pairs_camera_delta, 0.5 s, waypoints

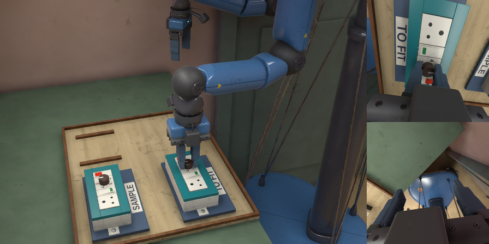R -9 -244 1519, 0 84 54, 34 -51 79, 94. L 11 99 1112, 0 84 54, -96 14 -22, 24. Base. Camera 775, 0 -84 -55

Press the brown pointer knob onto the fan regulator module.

R: position x=-3 y=+2 z=-2 rotation rx=+0.2 ry=+0.1 rz=-0.2 | L: position x=+0 y=+4 z=+2 rotation rx=+0.3 ry=+0.2 rz=-0.3 grip=-22 | base forward=+0 left=+0 turn_left=+0.0
